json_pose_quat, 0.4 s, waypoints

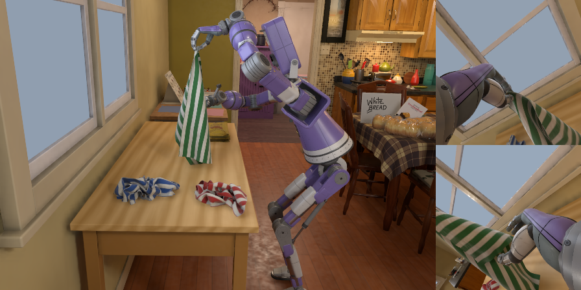R 547 -78 1080, -1 100 -9, 100 1 0, 62, tips 15 8 124, 21 85 125, 4 85 125, -13 86 122. L 554 95 1372, 47 0 -88, -88 -1 -47, 0, tips 16 -43 123, 21 -56 125, 5 -54 124, -12 -51 122. Base. Camera 471 1793 1450, -1 -95 -30, -100 1 2
{"right": {"position": [0.547, -0.078, 1.080], "rotation": [0.480, -0.518, -0.524, -0.477], "gripper": 0.062, "thumb": [0.015, 0.008, 0.124], "index": [0.021, 0.085, 0.125], "middle": [0.004, 0.085, 0.125], "ring": [-0.013, 0.086, 0.122]}, "left": {"position": [0.554, 0.095, 1.372], "rotation": [0.170, -0.690, 0.683, -0.169], "gripper": 0.000, "thumb": [0.016, -0.043, 0.123], "index": [0.021, -0.056, 0.125], "middle": [0.005, -0.054, 0.124], "ring": [-0.012, -0.051, 0.122]}, "base": [0.000, 0.000, 0.000]}

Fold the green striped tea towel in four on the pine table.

{"right": {"thumb": [0.015, 0.009, 0.124], "middle": [0.004, 0.086, 0.125]}, "left": {"thumb": [0.017, -0.054, 0.118], "index": [0.020, -0.046, 0.121], "middle": [0.005, -0.051, 0.123], "ring": [-0.012, -0.052, 0.122]}}
